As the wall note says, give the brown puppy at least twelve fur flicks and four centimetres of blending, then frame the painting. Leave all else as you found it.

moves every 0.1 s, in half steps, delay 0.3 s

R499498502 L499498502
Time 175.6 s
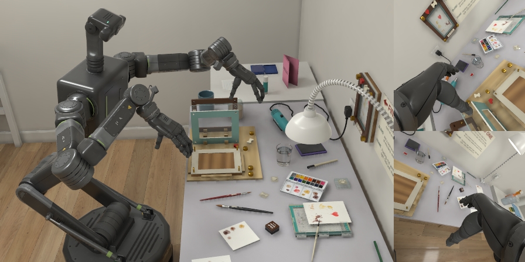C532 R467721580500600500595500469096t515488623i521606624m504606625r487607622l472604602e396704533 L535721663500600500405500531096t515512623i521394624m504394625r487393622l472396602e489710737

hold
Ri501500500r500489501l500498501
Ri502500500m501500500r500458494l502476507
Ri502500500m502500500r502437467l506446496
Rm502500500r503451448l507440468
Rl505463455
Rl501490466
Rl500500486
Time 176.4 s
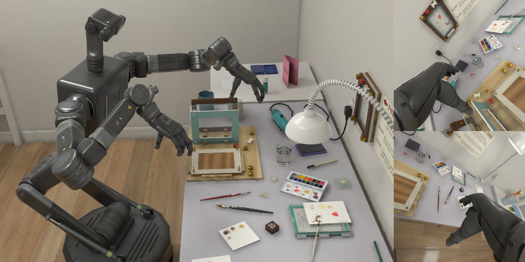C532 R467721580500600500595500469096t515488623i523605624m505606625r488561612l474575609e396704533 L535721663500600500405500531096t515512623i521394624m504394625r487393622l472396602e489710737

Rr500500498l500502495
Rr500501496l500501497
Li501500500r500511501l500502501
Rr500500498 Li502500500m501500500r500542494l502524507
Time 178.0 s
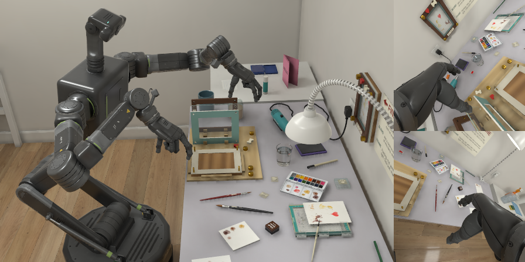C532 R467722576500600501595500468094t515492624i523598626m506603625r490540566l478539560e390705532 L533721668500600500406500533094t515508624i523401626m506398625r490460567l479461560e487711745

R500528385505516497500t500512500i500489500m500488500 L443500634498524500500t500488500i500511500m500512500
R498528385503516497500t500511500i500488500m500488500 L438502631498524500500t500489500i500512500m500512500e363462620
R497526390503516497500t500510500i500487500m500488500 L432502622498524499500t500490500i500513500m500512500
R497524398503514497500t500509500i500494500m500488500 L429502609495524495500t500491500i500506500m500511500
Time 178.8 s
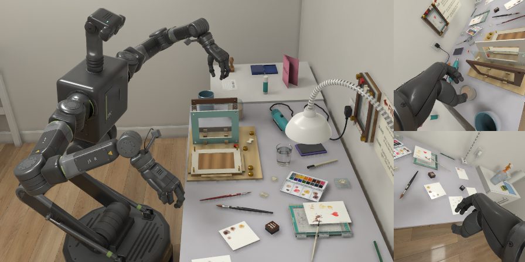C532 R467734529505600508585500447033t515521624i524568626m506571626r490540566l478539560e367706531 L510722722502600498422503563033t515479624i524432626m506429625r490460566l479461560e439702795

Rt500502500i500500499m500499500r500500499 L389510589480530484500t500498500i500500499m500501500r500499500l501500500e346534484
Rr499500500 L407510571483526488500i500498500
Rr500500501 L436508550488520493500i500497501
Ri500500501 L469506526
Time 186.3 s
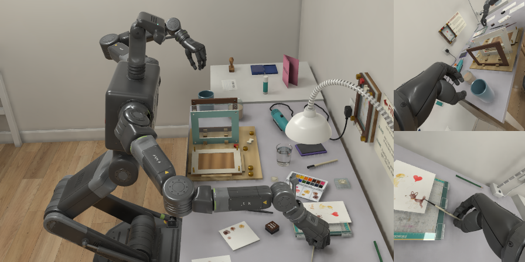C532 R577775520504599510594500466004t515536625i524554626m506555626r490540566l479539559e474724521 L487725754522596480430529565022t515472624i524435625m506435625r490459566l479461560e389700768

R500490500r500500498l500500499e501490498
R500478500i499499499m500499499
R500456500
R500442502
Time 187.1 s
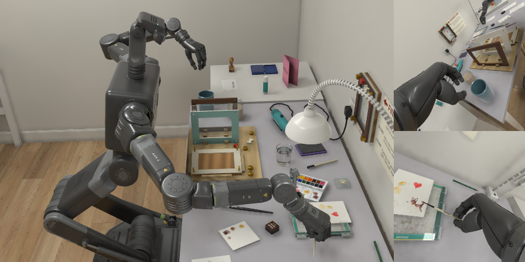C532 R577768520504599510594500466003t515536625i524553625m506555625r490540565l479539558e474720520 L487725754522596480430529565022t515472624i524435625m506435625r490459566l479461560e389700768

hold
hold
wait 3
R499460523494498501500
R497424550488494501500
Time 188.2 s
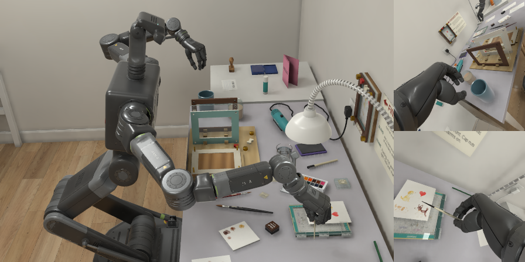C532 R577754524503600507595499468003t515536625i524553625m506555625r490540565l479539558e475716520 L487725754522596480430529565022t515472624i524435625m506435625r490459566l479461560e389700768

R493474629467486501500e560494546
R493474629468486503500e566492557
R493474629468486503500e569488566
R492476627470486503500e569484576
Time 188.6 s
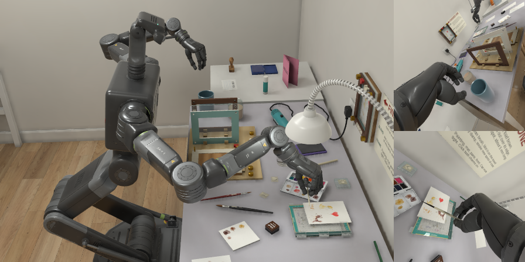C532 R576746552503598482597493478003t515536625i524553625m506555625r490540565l479539558e482714524 L487725755521596480430529565022t515472624i524435625m506435625r490459566l479461560e389700768

R490474627469486501500e566482583
R490476627467486501500e567480595
R491476623468488503500e561478603
R491478623468488503500e552476611
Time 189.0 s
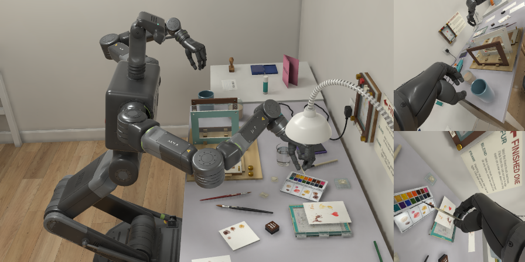C532 R575740578504592460599491490003t515536625i524553625m506555625r490540565l479539558e496712538 L488725755522596480430529565022t515472624i524435625m506435625r490459566l479461560e388700768

R492484625469486501500e543478617
R490500615471486500500e534486613
R493528578480492501500
R496554538490496500500
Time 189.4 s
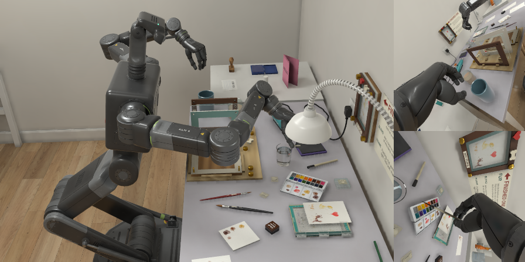C532 R573735604507580440600492501003t515536625i524553625m506555625r490540565l479539558e509707559 L488725755521596480430529565022t515472624i524435625m506435625r490459566l479461560e388700768

R499568506
R500564498
R499542496
hold
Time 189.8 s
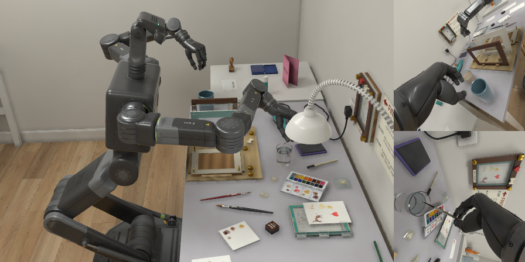C532 R573742618510572431599493508003t515536625i524553625m506555625r490540565l479539558e514708576 L488725755521596480430529565022t515472624i524435625m506435625r490459566l479461560e389701768

R498500500
hold
hold
hold
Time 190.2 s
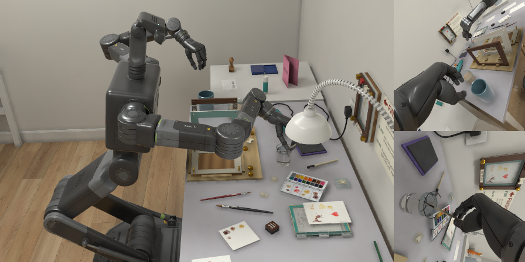C532 R573750618510572431599493508003t515536625i524553625m506555625r490540565l479539558e514713576 L488725755521596480430529565022t515472624i524435625m506435625r490459566l479461560e388701768

R499498496
hold
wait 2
R499462496
R501428494e504458499
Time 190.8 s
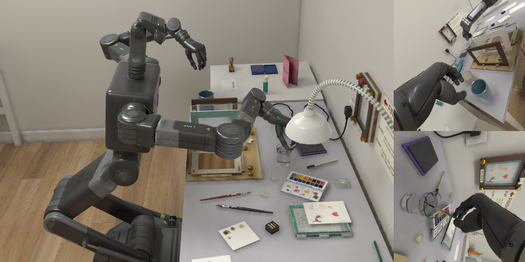C532 R573750618510572431599493508003t515536625i524553625m506555625r490540565l479539558e514713576 L488725755521596480430529565022t515472624i524435625m506435625r490459566l479461560e389701768

R508412482500502500500e503448495
R518424463500504500500e498456484
R535450430500510500500e493472469
R551478402500512500500e490488457
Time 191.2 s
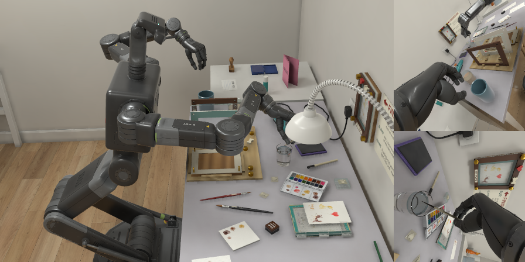C532 R573743618510572431599493508003t515536625i524553625m506555625r490540565l479539558e514709575 L488725755521596480430529565022t515472624i524435625m506435625r490459566l479461560e389701768

R558496388500514500500e490498455
R557502390500514500500e489500461
R554510395500514500500e491502469
R550526406500512498500
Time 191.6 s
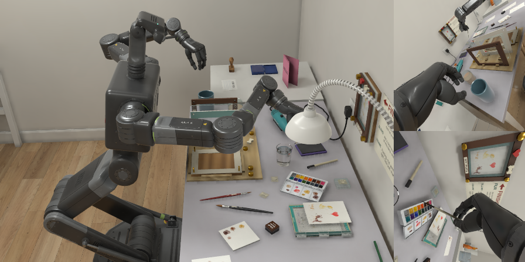C532 R579732605506572431600493502003t515536625i524553625m506555625r490540565l479539558e513703569 L487725755522596480430530565022t515472624i524435625m506435625r490459566l479461560e388700768

R534558435
R515582468500502498500
R502582491
R500564498500500500500
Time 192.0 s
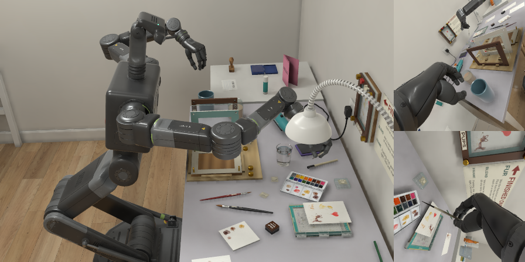C532 R591736581498572431599493491003t515536625i524553625m506555625r490540565l479539558e511704562 L488725755521596480430529565022t515472624i524435625m506435625r490459566l479461560e389701768

R498532500
R498510499
hold
hold
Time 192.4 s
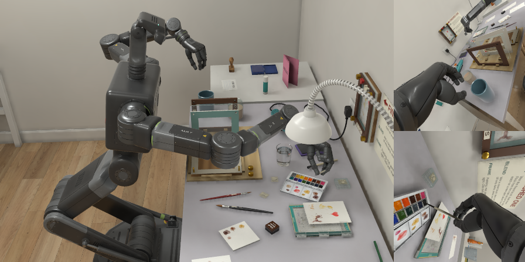C532 R593751579498572430599493491003t515536625i524553625m506555625r490540565l479539558e510712562 L488725755521596480430529565022t515472624i524435625m506435625r490459566l479461560e389701768

hold
hold
hold
R500514500
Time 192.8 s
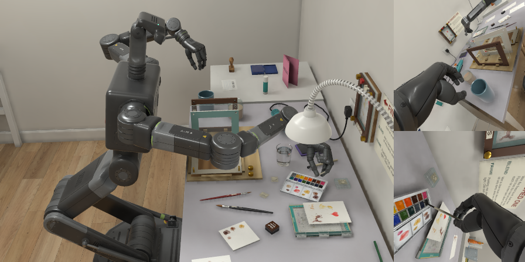C532 R592752579498572430599493491003t515536625i524553625m506555625r490540565l479539558e510713562 L488725755521596480430529565022t515472624i524435625m506435625r490459566l479461560e389701768

R502528501
R500528500e501508506
R500516500
R500504502
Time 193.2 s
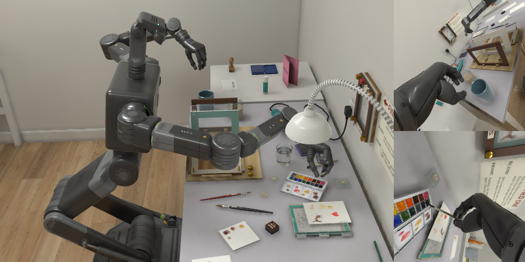C532 R593754579498572430599493491003t515536625i524553625m506555625r490540565l479539558e510713562 L488725755521596480430529565022t515472624i524435625m506435625r490459566l479461560e389701768

hold
hold
R497498495
R496498493
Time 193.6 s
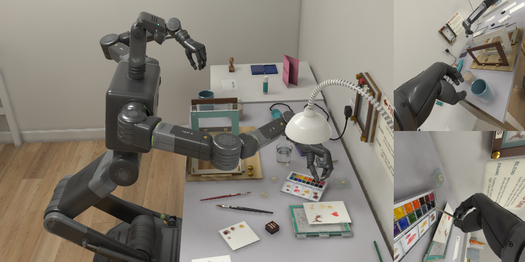C532 R593757580498572430599493491003t515536625i524553625m506555625r490540565l479539558e510715563 L488725755521596480430529565022t515472624i524435625m506435625r490459566l479461560e389701768

R496498491
R497498497
R500500502
R503500505
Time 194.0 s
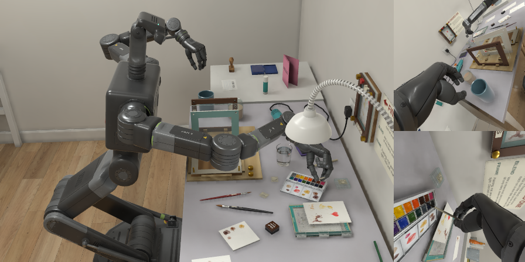C532 R593757579498572430599493491003t515536625i524553625m506555625r490540565l479539558e510715563 L488725755521596480430529565022t515472624i524435625m506435625r490459566l479461560e389701768

R503498505
R500498500
R497498495
R494498491
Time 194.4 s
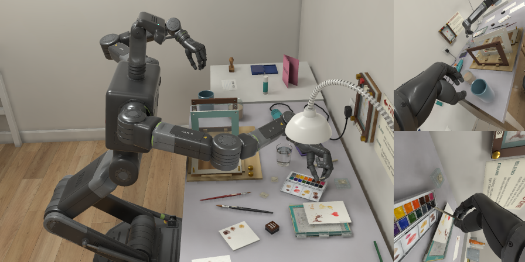C532 R593757580498572430599493491003t515536625i524553625m506555625r490540565l479539558e510715563 L488725755521596480430529565022t515472624i524435625m506435625r490459566l479461560e389701768

R494498493
R499498496
R502498501
R503498505
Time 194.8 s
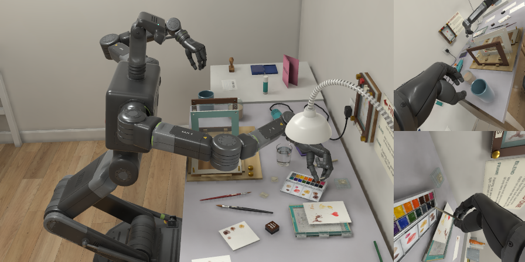C532 R592757579498572430599493491003t515536625i524553625m506555625r490540565l479539558e510715562 L488725755521596480430529565022t515472624i524435625m506435625r490459566l479461560e389701768

R501498506
R500498500
R497498495
hold
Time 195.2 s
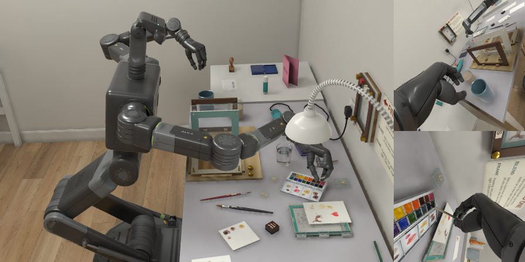C532 R593757580498572430599493491003t515536625i524553625m506555625r490540565l479539558e510715563 L488725755521596480430529565022t515472624i524435625m506435625r490459566l479461560e389701768

R497500497
hold
hold
R500456498
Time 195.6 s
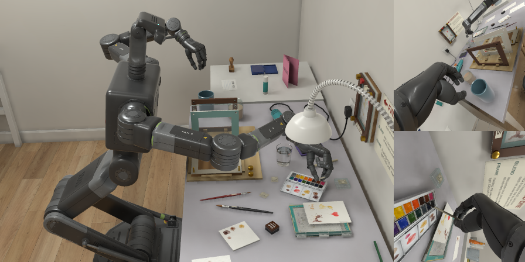C532 R593757579498572430599493491003t515536625i524553625m506555625r490540565l479539558e510715563 L488725755521596480430529565022t515472624i524435625m506435625r490459566l479461560e389701768

R499412496
R498388492e503442493
R496398482e499446488
R493422444500502500500e487460462
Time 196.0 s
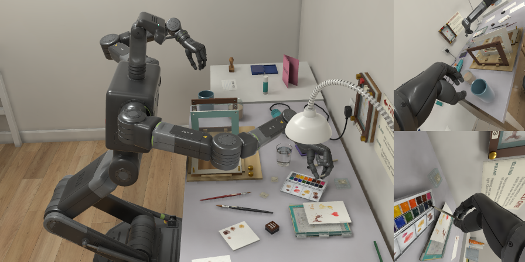C532 R593752579498572430599493491003t515536625i524553625m506555625r490540565l479539558e510714563 L488725755521596480430529565022t515472624i524435625m506435625r490459566l479461560e389701768

R490454402500504500500e473480436
R487480374500506500500e464492424
R487492365e457498422
R485500366500504500500e454502424
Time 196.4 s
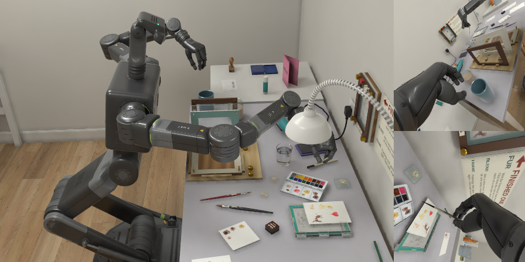C532 R592734575498572430599493490003t515536625i524553625m506555625r490540565l479539558e509704558 L487726755521596480430529565022t515472624i524435625m506435625r490459566l479461560e389701768

R486500370500504500500e454502435
R488518378500504500500e456510444
R490542396500504500500e463520457
R493576434e475532473
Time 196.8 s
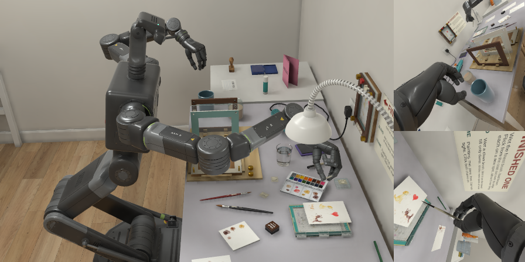C532 R589732545496572431599493487003t515536625i524553625m506555625r490540565l479539558e501703542 L488725755521596480430529565022t515472624i524435625m506435625r490459566l479461560e389701768

R498596474e488538491
R499590496
R500568500
R498538500
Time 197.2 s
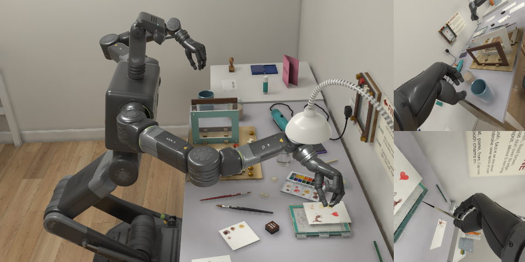C532 R587741527494572431599493484003t515536625i524553625m506555625r490540565l479539558e493707533 L487725755522596480430529565022t515472624i524435625m506435625r490459566l479461560e389701768

hold
hold
R500498500
hold
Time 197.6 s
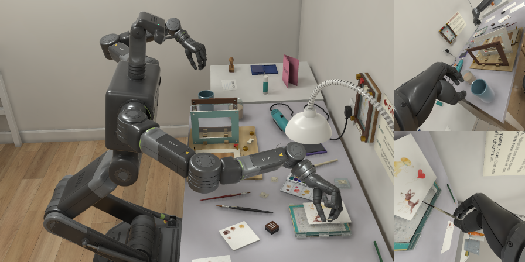C532 R587756526494572431599493484003t515536625i524553625m506555625r490540565l479539558e493713534 L488725755521596480430529565022t515472624i524435625m506435625r490459566l479461560e388700768

hold
hold
hold
hold
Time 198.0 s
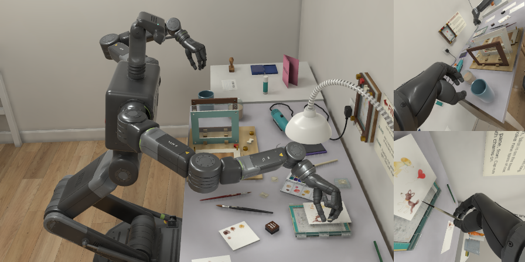C532 R587756526494572431599493485003t515536625i524553625m506555625r490540565l479539558e493713534 L488725755521596480430529565022t515472624i524435625m506435625r490459566l479461560e389700768

hold
R500500500
hold
hold
